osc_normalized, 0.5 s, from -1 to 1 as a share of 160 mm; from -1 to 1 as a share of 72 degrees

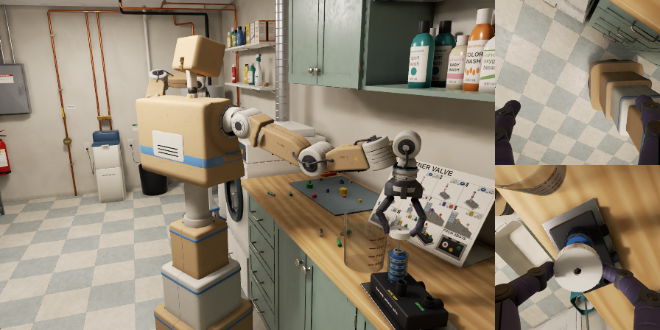R 34 -819 204, 0 0 -100, 38 -92 0, 47, tips 0 -32 146, 0 32 147. L 366 367 276, 0 0 -100, 0 -100 0, 126, tips 0 75 146, 0 -74 147. Base. Camera -915 -1148 642, 71 66 -26, 68 -74 -2

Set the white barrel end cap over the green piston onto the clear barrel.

[0.006, 0.000, -0.181, 0.000, 0.000, 0.000, 0.49, 0.000, 0.000, 0.000, 0.000, 0.000, 0.000, 0.000, 0.000, 0.000, 0.000, 0.000, 0.000, -1.00, 0.000, 0.000, 0.000, 0.000, 0.000, 0.000, 0.000, 0.000, 0.000]
